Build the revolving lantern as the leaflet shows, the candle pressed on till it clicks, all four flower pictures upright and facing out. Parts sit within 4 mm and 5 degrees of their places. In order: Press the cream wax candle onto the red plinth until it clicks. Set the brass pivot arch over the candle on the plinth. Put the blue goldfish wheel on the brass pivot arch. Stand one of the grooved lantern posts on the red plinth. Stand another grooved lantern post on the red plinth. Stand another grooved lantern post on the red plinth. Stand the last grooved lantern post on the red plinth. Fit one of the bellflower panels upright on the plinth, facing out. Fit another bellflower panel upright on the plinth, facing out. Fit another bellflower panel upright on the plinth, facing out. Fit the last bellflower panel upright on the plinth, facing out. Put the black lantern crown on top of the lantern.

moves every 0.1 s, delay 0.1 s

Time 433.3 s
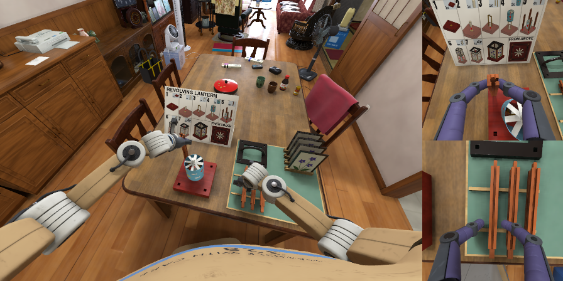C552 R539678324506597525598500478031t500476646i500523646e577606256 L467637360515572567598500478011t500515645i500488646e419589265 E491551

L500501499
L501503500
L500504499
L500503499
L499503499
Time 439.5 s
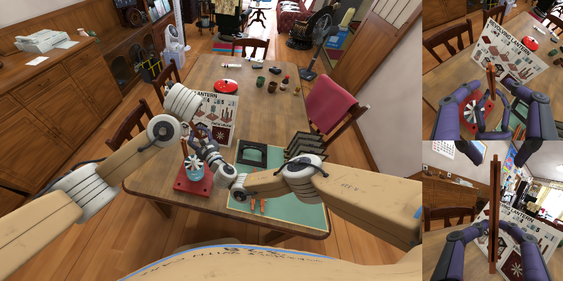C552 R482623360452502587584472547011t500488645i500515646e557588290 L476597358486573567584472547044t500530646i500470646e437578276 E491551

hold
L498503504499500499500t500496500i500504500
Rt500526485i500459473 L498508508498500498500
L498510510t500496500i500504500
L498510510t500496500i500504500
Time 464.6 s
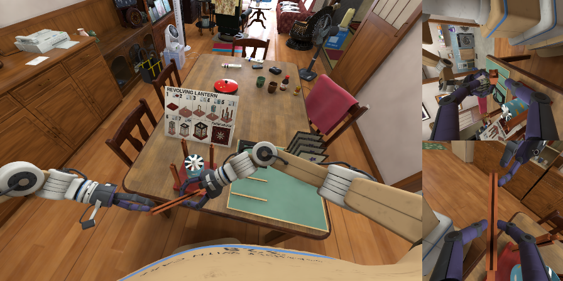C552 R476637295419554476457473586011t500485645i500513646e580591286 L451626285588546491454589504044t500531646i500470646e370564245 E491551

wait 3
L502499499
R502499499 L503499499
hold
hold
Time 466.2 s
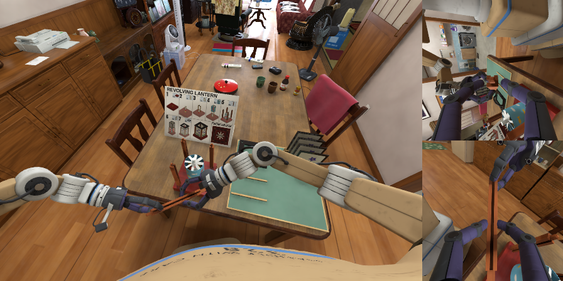C552 R477637295419554476457473586011t500485645i500513646e580591286 L458630284589544491456590502028t500522646i500478646e373569247 E491551

Lt500496500i500504500
Lt500496500i500504500
Lt500496500i500504500
Lt500496500i500504500
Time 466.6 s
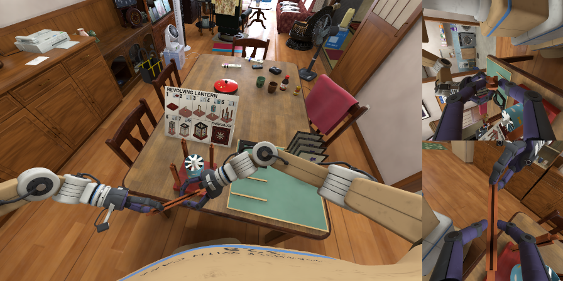C552 R477637295419554476457473586011t500485645i500513646e580591286 L458630284589544491456590502018t500517646i500483646e373569247 E491551

Lt500496500i500504500
Lt500495498i500509497
Lt500485493i500525488
Lt500475485i500538476
Lt500473484i500540474
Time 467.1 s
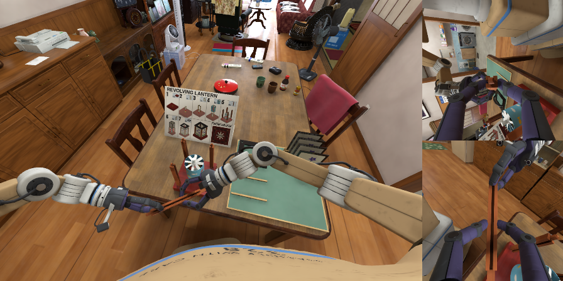C552 R477637295419554476457473586011t500485645i500513646e580591286 L458630284589544491456590502011t500514645i500486646e373569247 E491551

Lt500472484i500540474
Rt500521490i500469483
Rt500507497i500488495 Lt500473485
R502497499t500499500i500501500
R505493499t500497500i500503500
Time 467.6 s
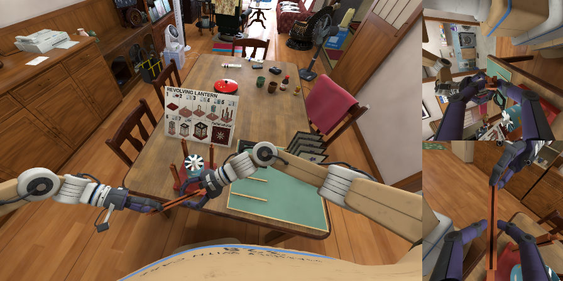C552 R477637295419554476457473586014t500483645i500514646e580591286 L458630284589544491456590502011t500513645i500486646e373569247 E491551

R509488500t500496500i500505500
R516483506499500502500t500492500i500509500 L503498499499497500500
R524481515497500505500t500495501 L505496500498494500500
R531484525495501508500t500497501 L509495501495490500500
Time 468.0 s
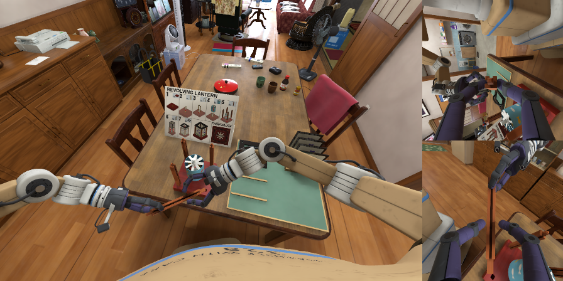C552 R483631299418551476458474587029t500476645i500522646e586589287 L459630284590544494456590499011t500513645i500486646e373569245 E491551

R537489532493502510500 L514494503492485499500
R541494535493503511500 L520493506488479499500
R545498535493504511500 L525492508484474499500
R547499533493505509500 L528492511481470499500
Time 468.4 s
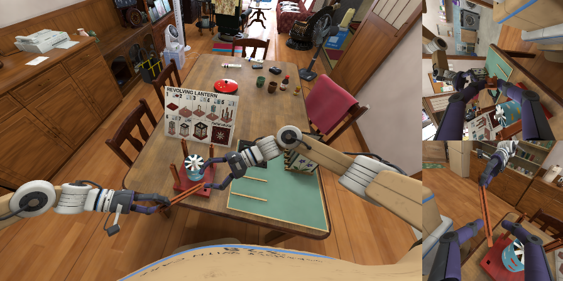C552 R499628313410536475465477591032t500476646i500524646e594584289 L466628288589544512461587471011t500513645i500486646e372573238 E491551

R550499530493507507500 L530493513479468498500
R551500525494508505500 L531495516477468497500e515520501
R553500521494510503500 L532497518476468497500
R553499518495512501500 L530498519475468496500
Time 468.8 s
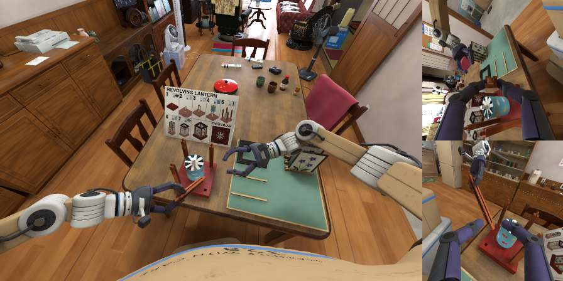C552 R521627326405527483479484596032t500476646i500524646e599578291 L479626296579549536487571431011t500513645i500486646e378581238 E491551

R554499514495513500500 L528499519475468495500
R556499511496514498500 L526499520474467494500
R556498509496514497500 L524500521475466493500
R555497506496515496500e532492475 L520501520477467493500
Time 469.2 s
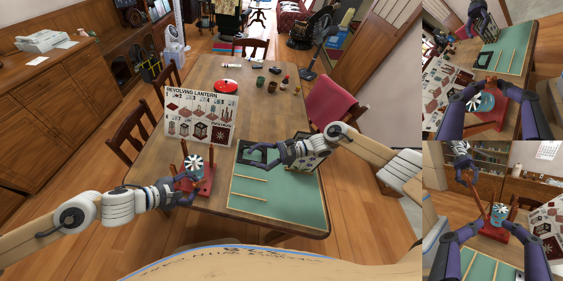C552 R544628332404529501498490599032t500476646i500524646e611576284 L489627305564559550530541414011t500513645i500486646e392591244 E491551

R556497504496516494500e533491470 L516501520478466494500
R555496502497516493500 L511501519480466495500
R554496501497515493500 L507502518482466495500e546512510
R555497499496515493500 L504504516484465496500e545510507
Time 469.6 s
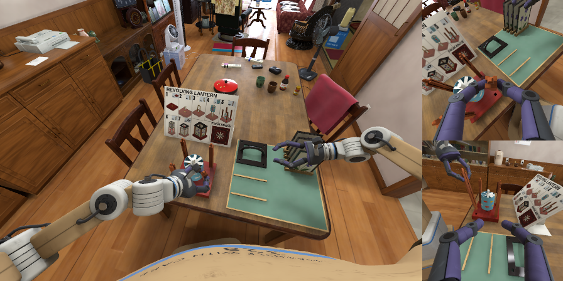C552 R568627335410538521520495598032t500476646i500524646e624571271 L493629314543570557572511431011t500513645i500486646e410597250 E491551

R556497499496514493500 L501505514486466497500e541505507
R556498497496513493500 L499507511489471499500e530500509
R554498495496513493500 L497510509493476500500e520497511
R551500490495512492500 L497511506496483501500
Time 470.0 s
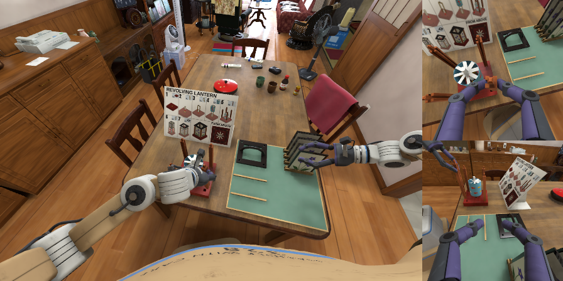C552 R593627335420549535539498592032t500476646i500524646e631565263 L492633319520579558594500467011t500513645i500486646e423599253 E491551

R549503484495511492500 L497511503497488501500
R541506478494510492500 L498508501
R530507475494508492500 L499505499
R517505478496506494500 L499503499
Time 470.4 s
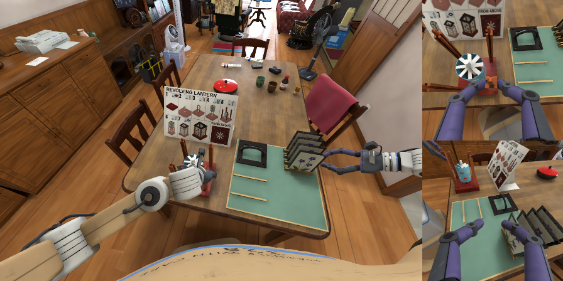C552 R611630328432561541552500586032t500476646i500524646e635560254 L492637321513581557597500477011t500513645i500486646e424597255 E491551

R508503484497504496500
R502501491 L499499499
hold
hold
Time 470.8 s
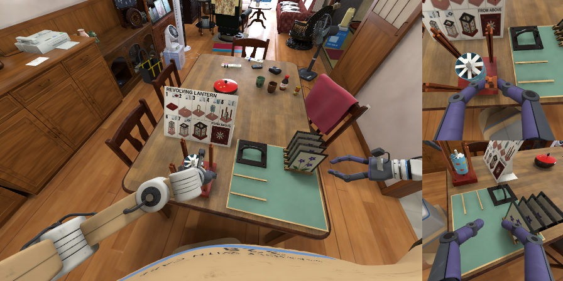C552 R614632324436564542555500584032t500476646i500524646e636560250 L492637321514581557597500477011t500513645i500486646e424597255 E491551

hold
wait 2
R497497497 L498498498
R496496497 L497498498
hold
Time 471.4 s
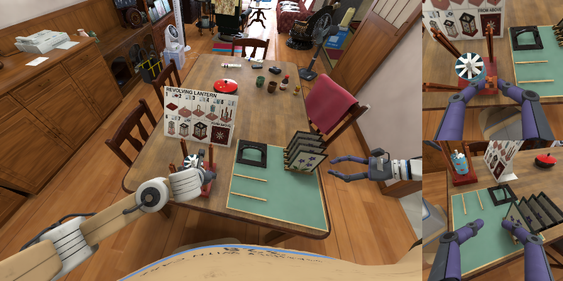C552 R613632324436564542555500584032t500476646i500524646e636560249 L491637321514581557597500477011t500513645i500486646e424597255 E491551

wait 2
R499498498 L499499499
L497500500
L495501501
L495502500
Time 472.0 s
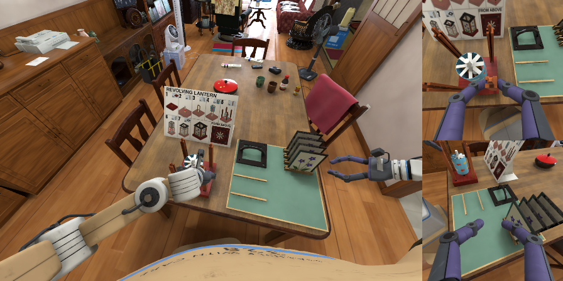C552 R613631324436564542555500584032t500476646i500524646e636560249 L491637321514581557597500477011t500513645i500486646e423597255 E491551

L497502500
L499503499
L499502499
L499502499
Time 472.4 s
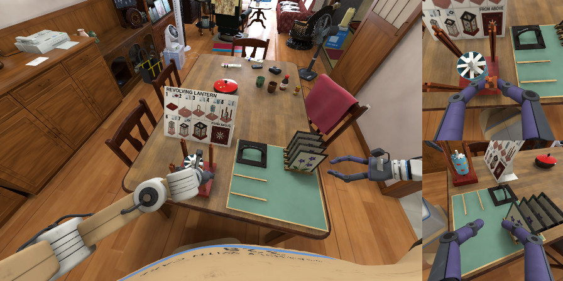C552 R613631323436564542555500584032t500476646i500524646e636560249 L490639321514581557597500477011t500513645i500486646e422597255 E491551

L499502499
L499501498500499500500e503500499
L502501498500497501500e506499502
L504502497501497502500e508497506
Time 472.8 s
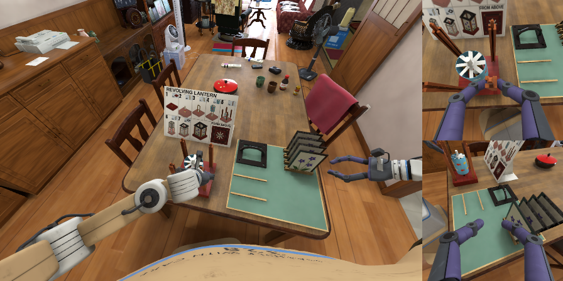C552 R613632324436564542555500584032t500476646i500524646e636560249 L490640321513581557598500478011t500513645i500486646e423597255 E491551

L502502498501498502500
L500502499
L499503499
L499504499
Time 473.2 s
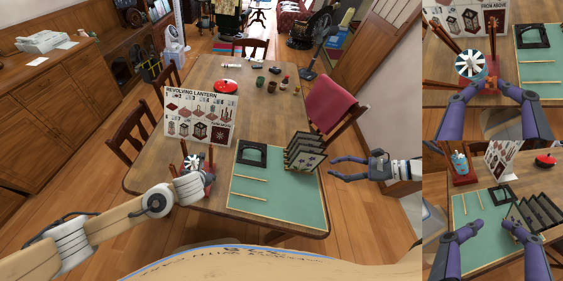C552 R613632324436564542555500584032t500476646i500524646e636560249 L491642321509581558598502481011t500513645i500486646e424597256 E491551

L499504499
L499503499
L499504498
L499504498
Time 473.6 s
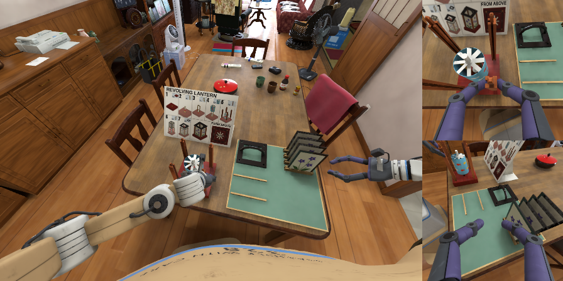C552 R613632323436564542555500584032t500476646i500524646e636560249 L491644321510581558598502481011t500513645i500486646e424597256 E491551

L499503499
L499503499
hold
hold
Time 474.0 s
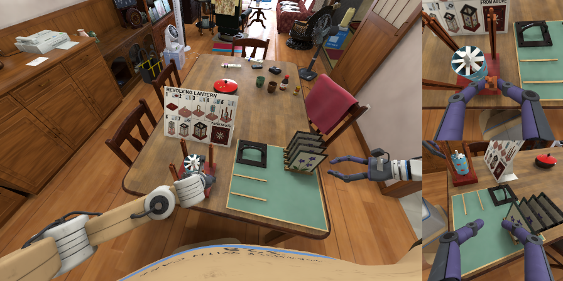C552 R613632324436564542555500584032t500476646i500524646e636560249 L491646321510581558598502481011t500513645i500486646e424597257 E491551

hold
Lt500481491i500530484
L498499498t500494498i500510497
L498495497t500501500i500499500
L498490495501501500500t500503500i500497500
L500481494502505500500t500505500i500495500
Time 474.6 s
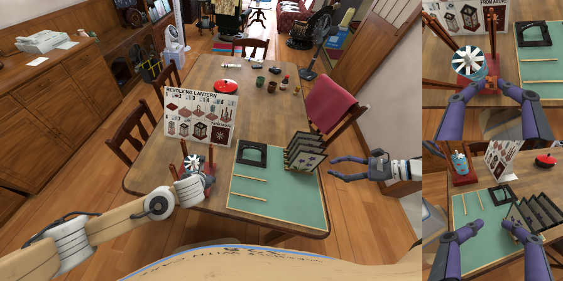C552 R613632324436564542555500584032t500476646i500524646e636560249 L491645320510581558598502481015t500515645i500484646e423597256 E491551

L501474494504511500500t500509500i500493500
L503471496506517499500
L507469500508523498500
L511472504510527497500t500501501
